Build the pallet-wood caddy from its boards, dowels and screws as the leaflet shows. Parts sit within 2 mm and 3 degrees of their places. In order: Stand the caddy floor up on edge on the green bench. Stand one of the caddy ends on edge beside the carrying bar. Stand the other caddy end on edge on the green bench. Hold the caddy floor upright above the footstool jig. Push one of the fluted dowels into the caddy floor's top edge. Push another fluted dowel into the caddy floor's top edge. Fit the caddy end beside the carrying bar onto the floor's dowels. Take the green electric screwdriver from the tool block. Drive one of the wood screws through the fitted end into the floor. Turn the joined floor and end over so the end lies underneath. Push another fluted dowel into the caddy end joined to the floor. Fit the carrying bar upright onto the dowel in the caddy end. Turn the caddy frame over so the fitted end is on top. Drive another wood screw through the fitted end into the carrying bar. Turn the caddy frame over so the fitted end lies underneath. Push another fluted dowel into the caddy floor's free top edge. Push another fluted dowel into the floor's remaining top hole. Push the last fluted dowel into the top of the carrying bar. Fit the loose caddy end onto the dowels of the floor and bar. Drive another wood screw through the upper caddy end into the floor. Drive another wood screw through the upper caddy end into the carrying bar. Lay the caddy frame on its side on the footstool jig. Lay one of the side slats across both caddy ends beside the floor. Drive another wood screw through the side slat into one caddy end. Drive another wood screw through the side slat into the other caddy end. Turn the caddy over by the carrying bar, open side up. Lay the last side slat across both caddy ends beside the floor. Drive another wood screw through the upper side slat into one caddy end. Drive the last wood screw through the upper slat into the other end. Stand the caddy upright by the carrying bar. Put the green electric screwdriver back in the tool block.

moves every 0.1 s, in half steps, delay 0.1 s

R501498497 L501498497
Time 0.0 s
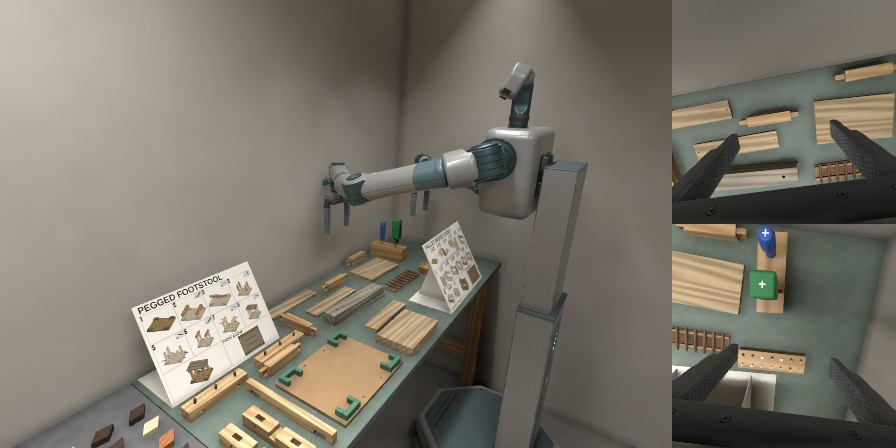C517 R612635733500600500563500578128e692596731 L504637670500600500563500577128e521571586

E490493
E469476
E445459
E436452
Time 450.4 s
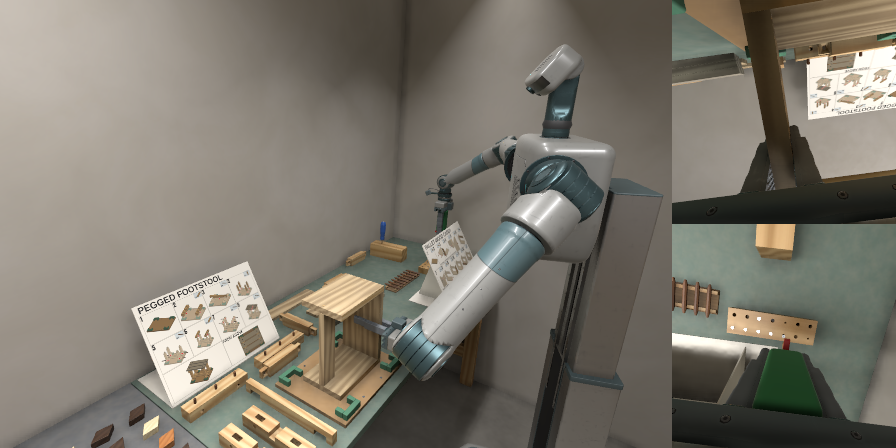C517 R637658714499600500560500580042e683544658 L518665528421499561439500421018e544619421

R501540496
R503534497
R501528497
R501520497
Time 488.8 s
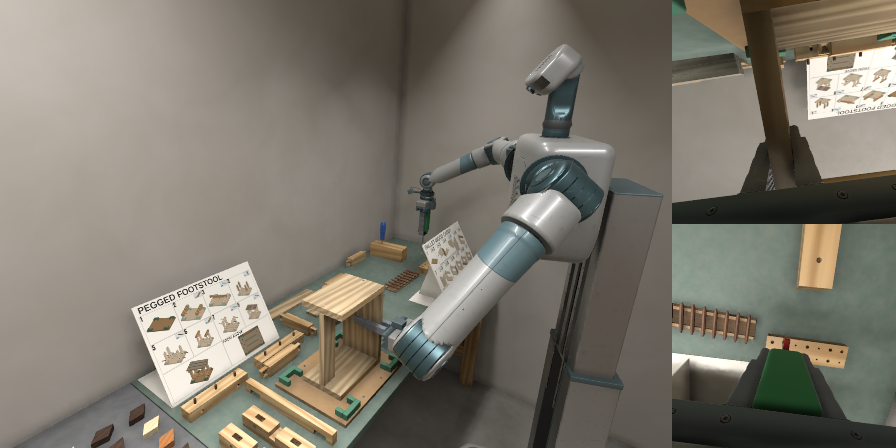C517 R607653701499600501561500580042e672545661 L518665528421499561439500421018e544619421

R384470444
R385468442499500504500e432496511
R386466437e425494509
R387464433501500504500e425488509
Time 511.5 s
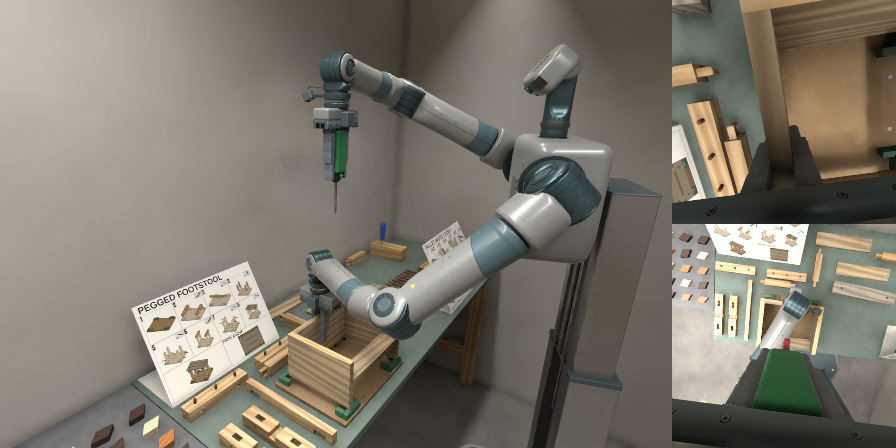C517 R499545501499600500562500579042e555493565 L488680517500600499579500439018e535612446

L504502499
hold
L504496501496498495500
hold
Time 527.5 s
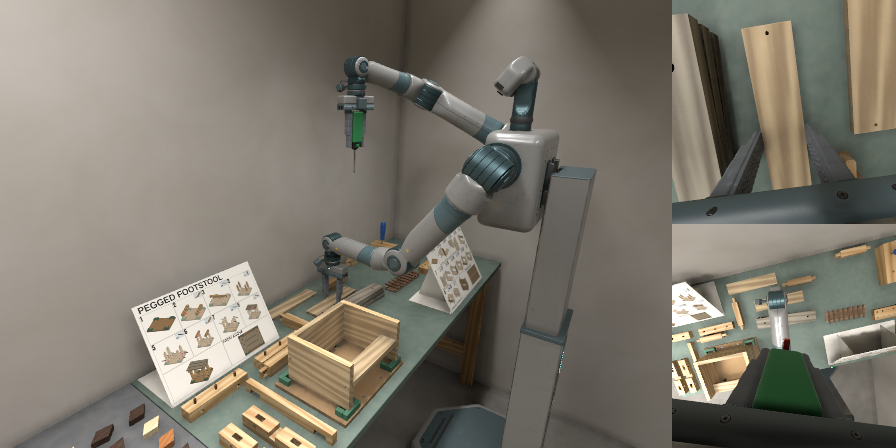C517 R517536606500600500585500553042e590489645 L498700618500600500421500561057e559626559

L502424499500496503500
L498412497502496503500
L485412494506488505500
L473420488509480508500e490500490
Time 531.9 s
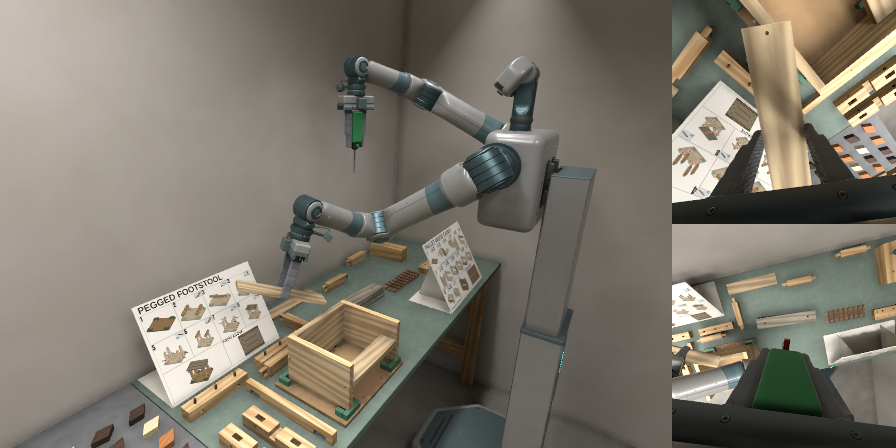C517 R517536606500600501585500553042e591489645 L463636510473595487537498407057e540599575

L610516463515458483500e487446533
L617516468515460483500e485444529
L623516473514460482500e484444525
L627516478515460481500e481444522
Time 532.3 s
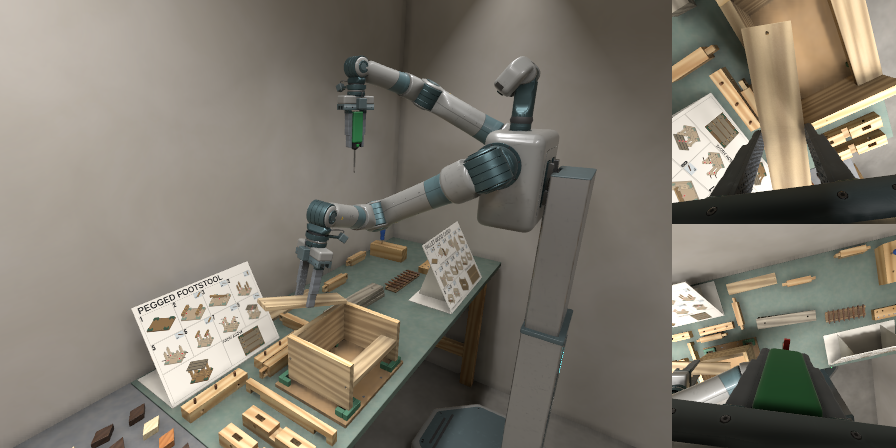C517 R517536606500600501585500553042e591489645 L479639504482598490557502418057e538592579

L628518483514462479500e475438514
L623520486514466479500e479450511
L603530489509472483500e483466501
L575538493507480487500e487478500
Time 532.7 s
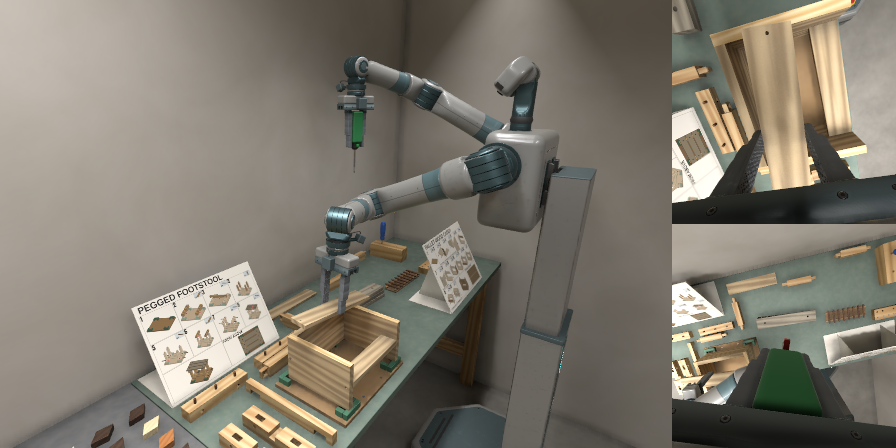C517 R517536606500600501585500553042e591489645 L503643501496600497576501435057e534581582

L543540497e494490499
L520534500
L508520501
hold
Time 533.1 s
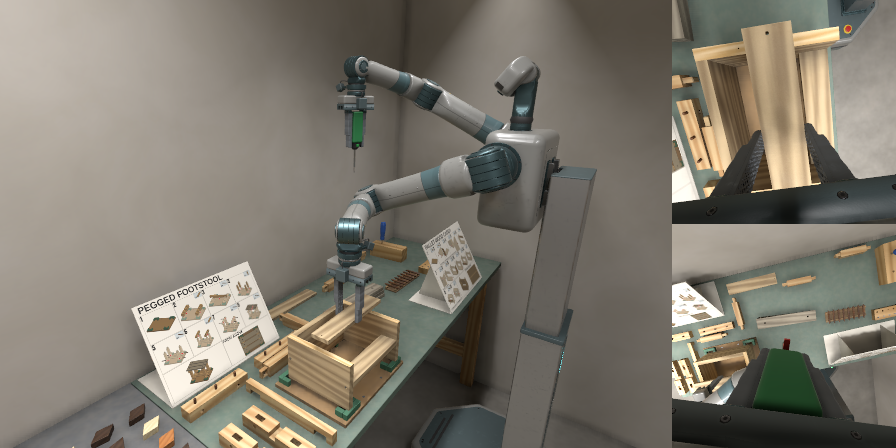C517 R517536606500600501585500553042e591489645 L510650500501600500580499440057e533581582

hold
hold
hold
L503502500
L503510500
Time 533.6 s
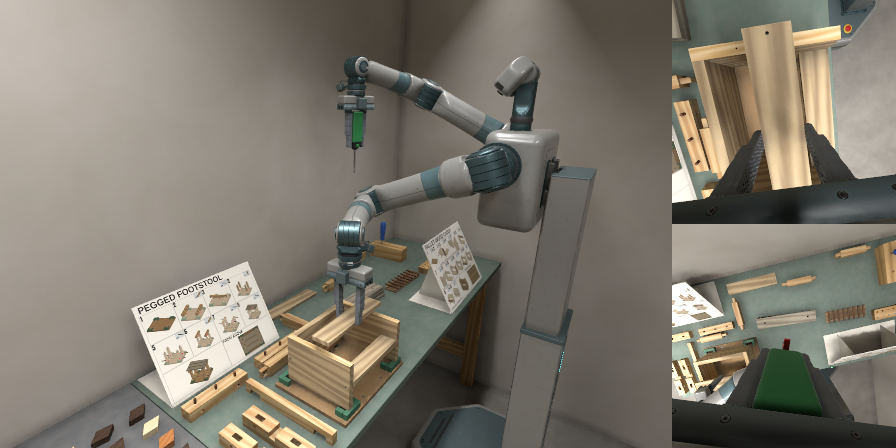C517 R517536606500600501585500553042e591489645 L510651501501600500580499440057e533581582

L503520500501500502500
L503526500
L503528500
L503524500500500503500
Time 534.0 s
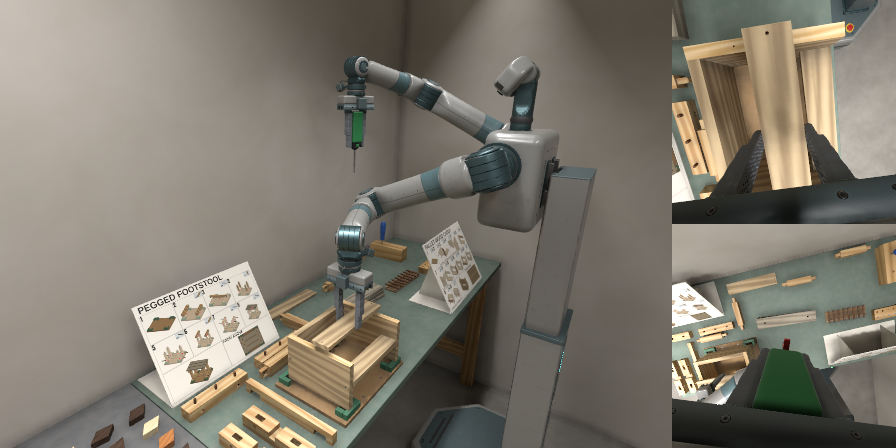C517 R517536606500600501585500553042e591489645 L510655501500600500580500440057e534583581

L503518500
L503510500
hold
hold
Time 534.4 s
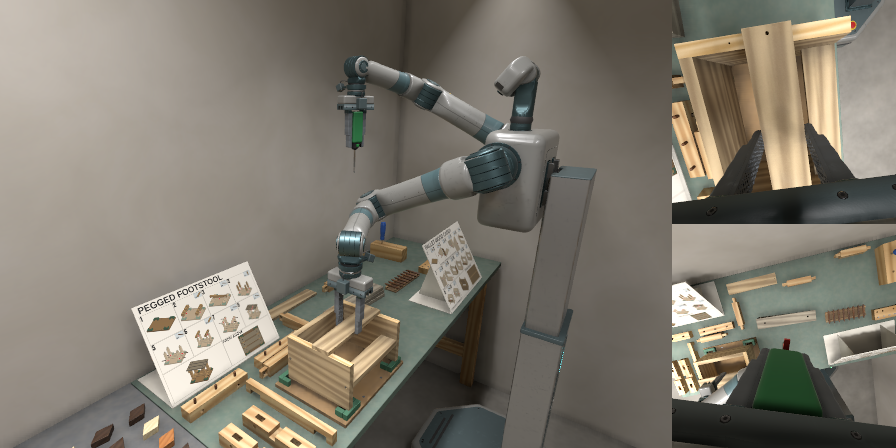C517 R518536606500600501585500553042e591489645 L510658501500600500580500440057e535585581

hold
L503500500500500500519
hold
hold
hold
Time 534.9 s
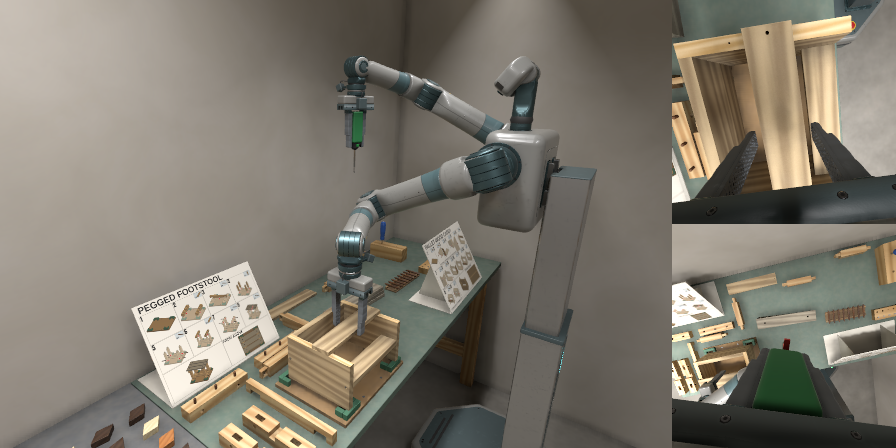C517 R517536606500600501585500553042e590489645 L510659501500600500580500440076e535585581

L504492499
L504486499
L502470499501500502500
L499448496
L495432481505500506500
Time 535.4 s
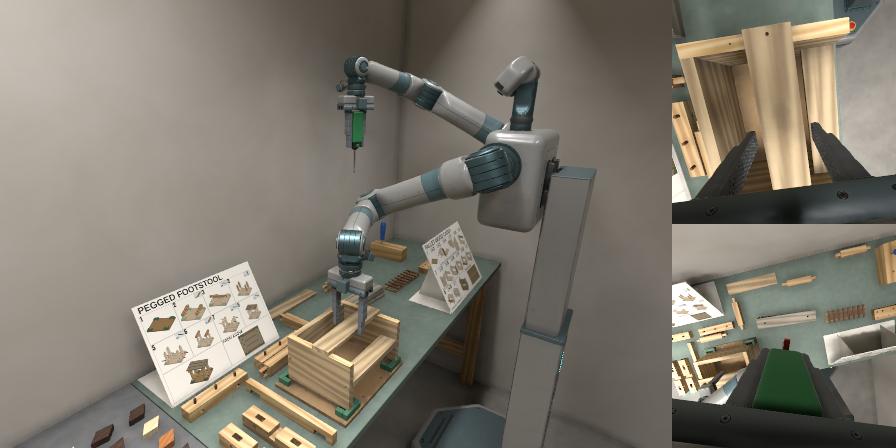C517 R517536606500600501585500553042e591489645 L510656501499600500580501440076e534583581

L487424460510500510500e441466457
L484424437515500513500e412448421
L485428418521502517500e389424391
L495434408526502521500e376394361
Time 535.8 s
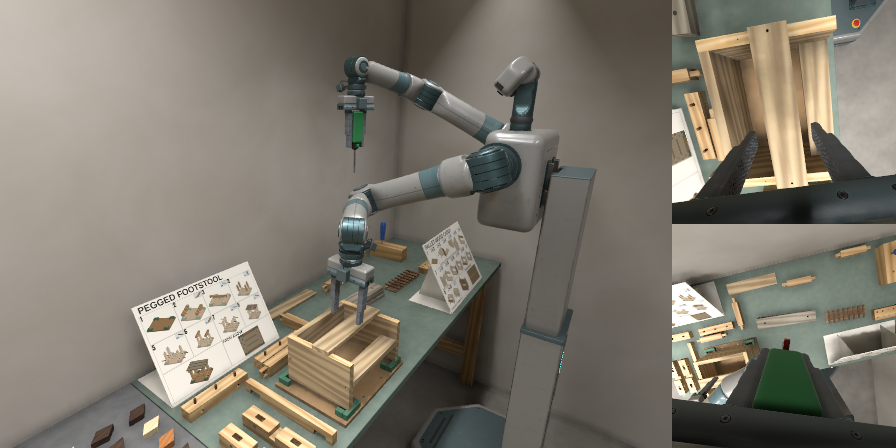C517 R518536606500600500585500553042e591489645 L507645495495600504579507440076e525577575

L507442404528502524500e378372331
L521450403529502525500e393364305
L534458406531502527500e420400291
L542468410531502527460e448432288
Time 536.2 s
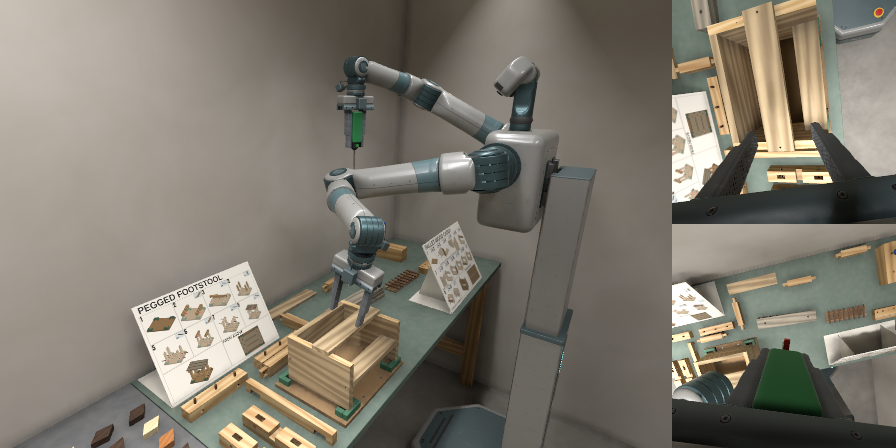C517 R517536606500600501585500553042e591489645 L507635478481596521576527441076e504557546

L546478412529502528460e474442275
L546488422529502531460e494434275
Re494504492 L544498433527502532500e516434278
L543508447527504532500e536448291
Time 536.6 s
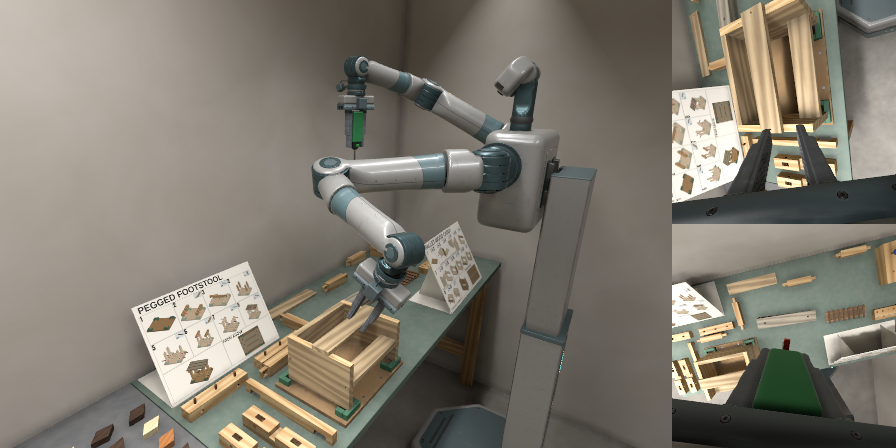C517 R517536606500600500585500553042e591489646 L514631463466586538569550448034e498545506

L542516460526504533500e553466303
L541524474526502533500e567482315
L536528488526500533500e576492330
L532532503526500533500e590500338
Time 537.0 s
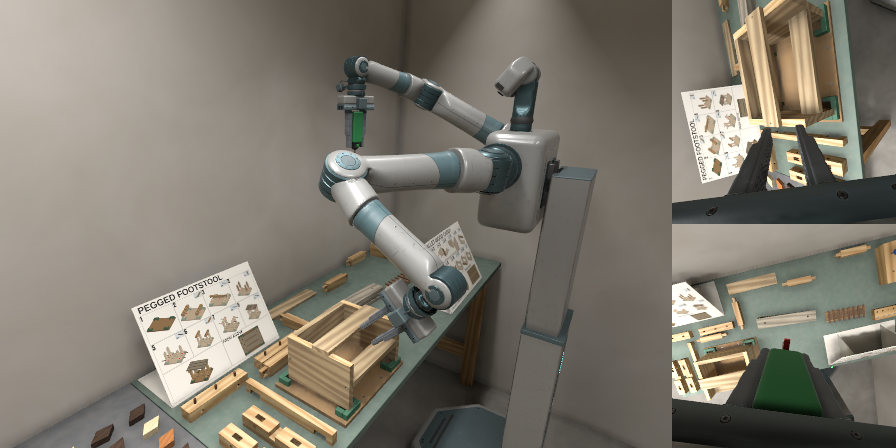C517 R517536606500600500585500553042e591489646 L521634455449568553554573458034e510537463

L528536516524500535500e598510349
L523540530523498533500e610522360
L517540542523498533500e613534371
L513542556524496532500e619554383
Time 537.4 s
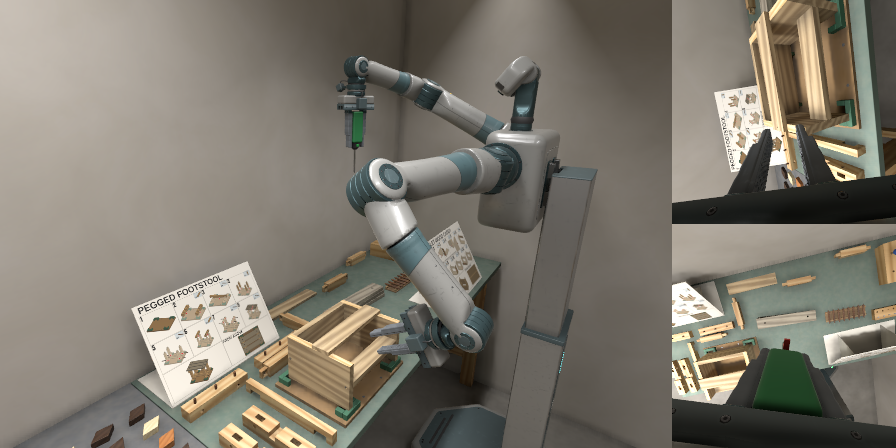C517 R517536606500600500585500553042e591490646 L525641458436547561537588470034e529541437

L511542570526496533500
L506544584526494533500
L503542593524492532500e613612441
L498538600523490530500e597622466
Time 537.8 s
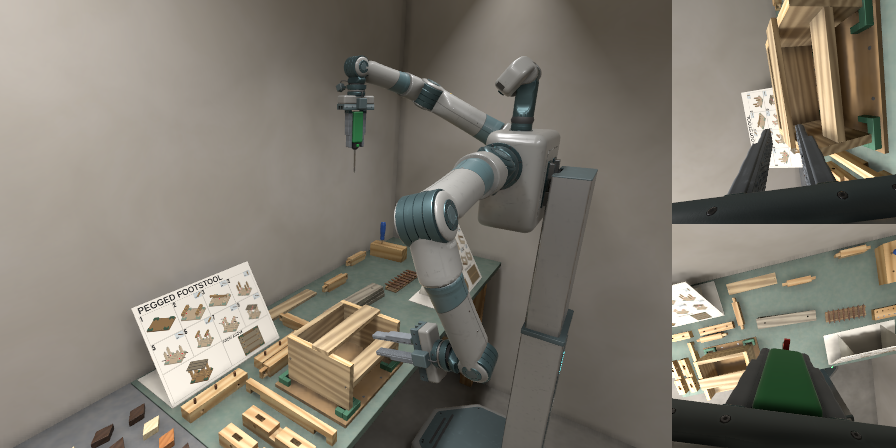C517 R518536606500600500585500553042e591490646 L526648468428526564521597484034e545551423

L492534602522490529500e568624493
L483530593517492522500e544612511
L474526578511494514500e522584519
L471520558506496508500
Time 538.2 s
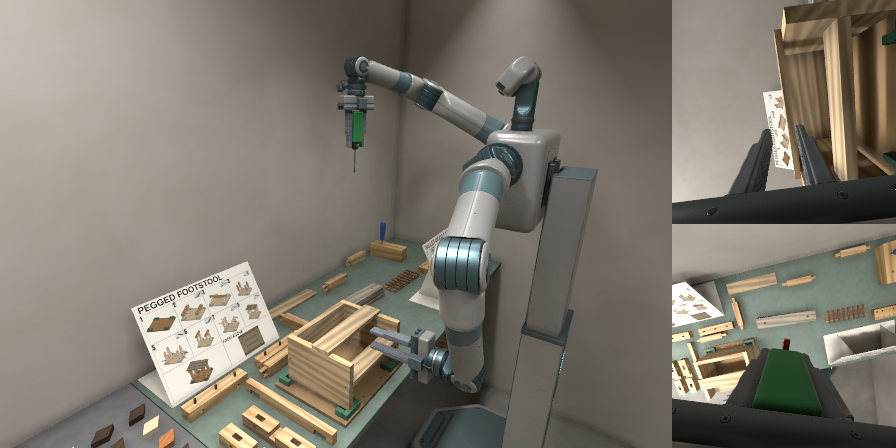C517 R518536606500600501585500553042e591490646 L525654485421504562503600498034e560572420

L475514537
L485506519
L493502508
hold
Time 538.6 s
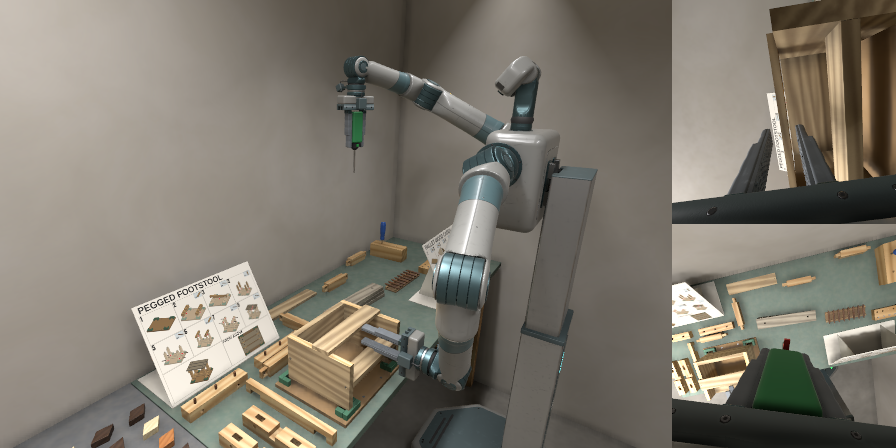C517 R517536606500600501585500553042e591490646 L519658493420499560500600501034e561580422

hold
hold
L496496505
L490496510
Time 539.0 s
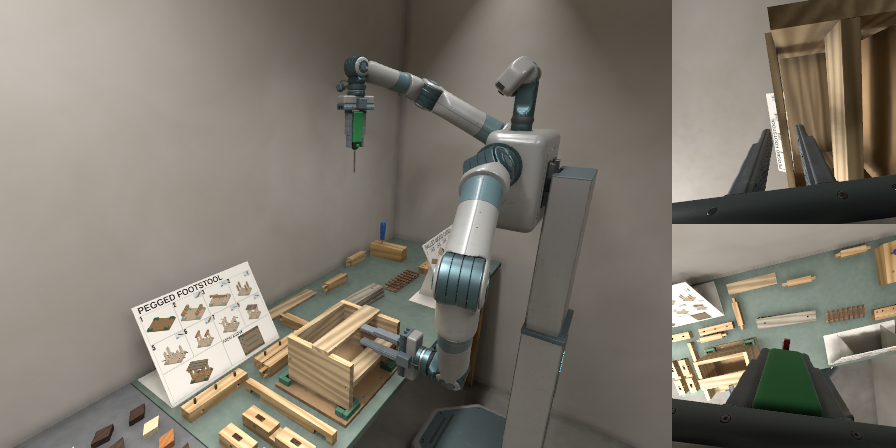C517 R517536606500600501585500553042e591490646 L519658494420500560500600501034e561580422

L477496520
L469498529
L463498534497502500500
L461496535
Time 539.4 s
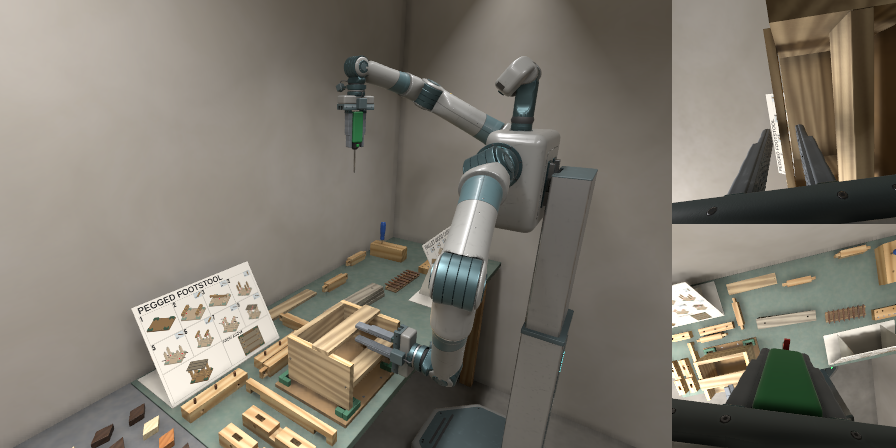C517 R517536606500600501585500553042e591490646 L515658497420499560500600501034e560580423

L466496528
L474496522
L485498514
L492498509
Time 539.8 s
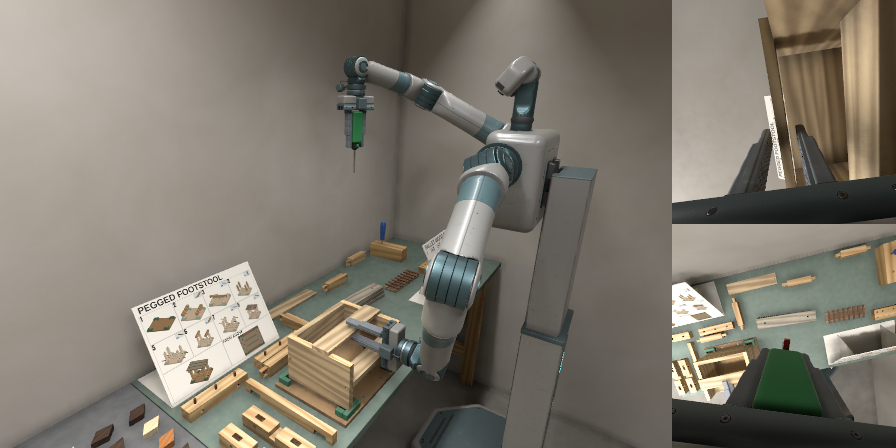C517 R517536606500600501585500553042e591490646 L508658502421500561500600500034e557581425

hold
hold
hold
L503498500500500500466
hold
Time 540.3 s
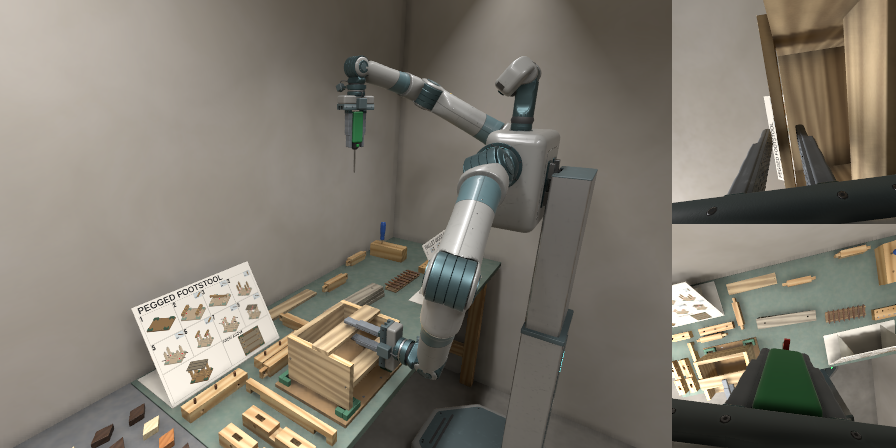C517 R517536606500600501585500553042e591490646 L508658503421500561500600500034e557581425

hold
hold
hold
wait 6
L503490500
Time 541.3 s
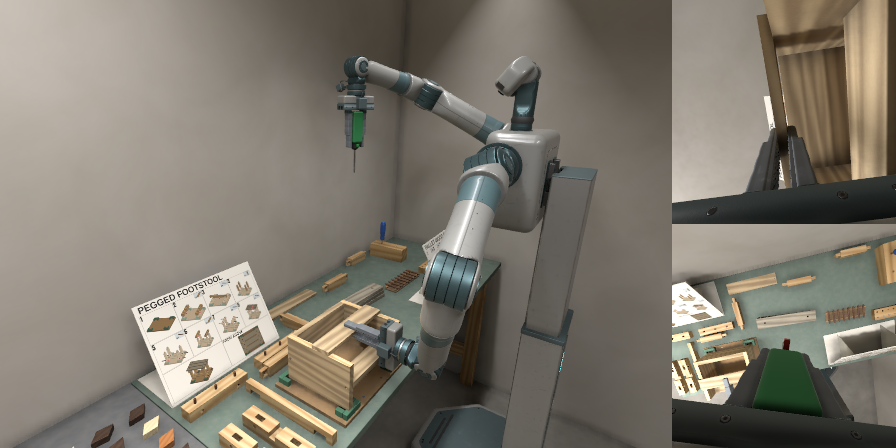C517 R517536606500600501585500553042e591490646 L508658503421500561500600500011e557581425

L503480500
L503464500497498502500
L502450503493498508500
L502440503485500514500
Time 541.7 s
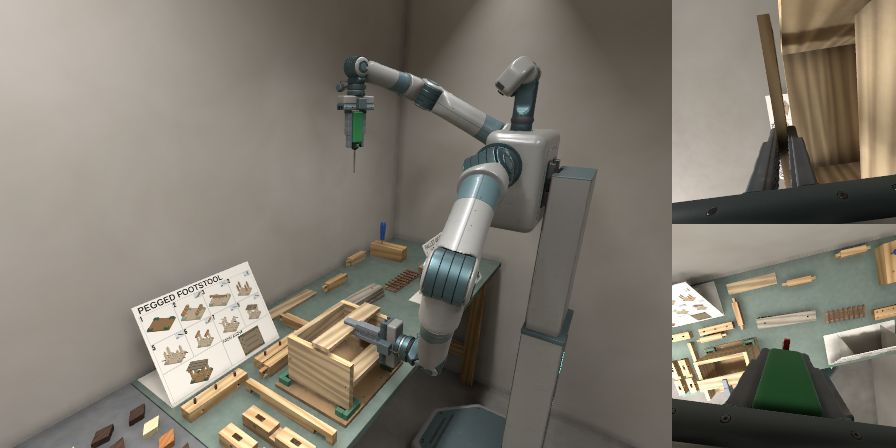C517 R517536606500600501585500553042e591490646 L508653503420501560499600498011e555577424

L500436503477502520500
L500436503471502525500
L498438504468500527500
L498442504467500526500
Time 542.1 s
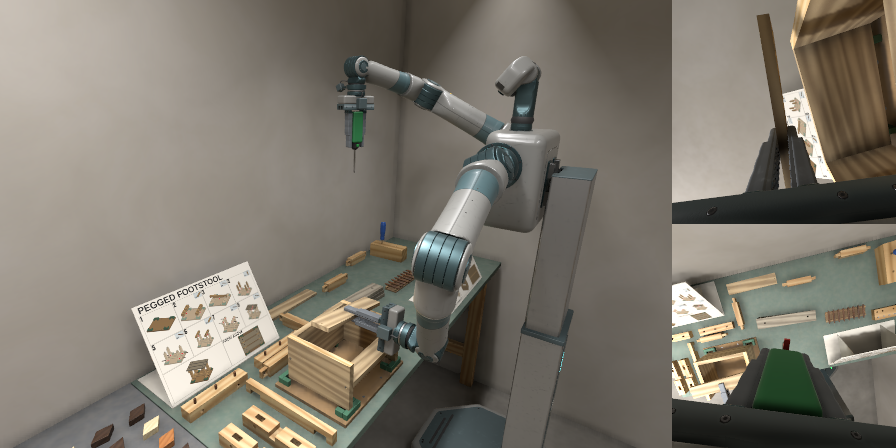C517 R517536606500600501585500553042e591490646 L507644503421501561489598484011e551570424

L498446504467500526500
L498452504466500528500
L498460504466500528500
L498472504466500528500
